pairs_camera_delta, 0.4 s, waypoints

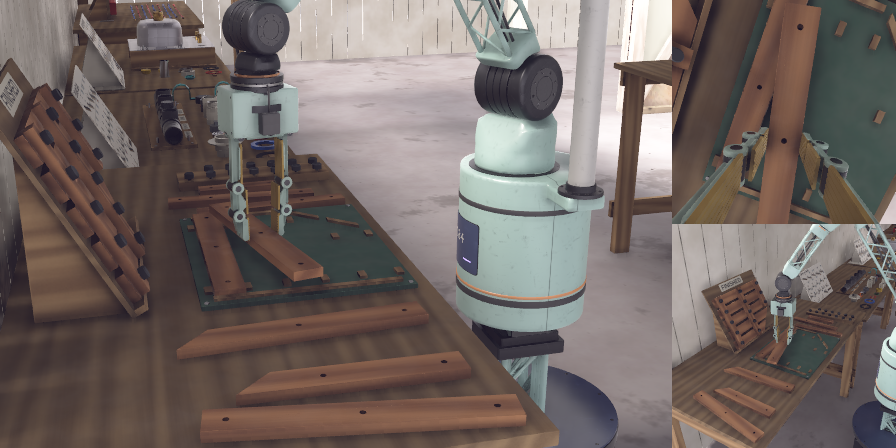R -133 -3 1613, 0 95 32, 89 -14 43, 51. Base. Camera 613, -1 -94 -33

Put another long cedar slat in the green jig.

position x=-19 y=-12 z=+53 rotation rx=+0.4 ry=+9.7 rz=+7.0 grip=-10 | base forward=+0 left=+0 turn_left=+0.0
